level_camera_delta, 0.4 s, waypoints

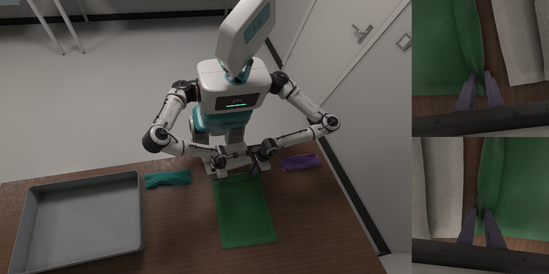R 146 1070 375, 13 99 -10, 20 -13 -97, 19. L 329 1070 412, -8 99 -14, -20 12 97, 19. Base. Camera 1888, 5 86 51, 100 -6 0

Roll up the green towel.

R499501501496500500489 L500500502496500499489 B499500500
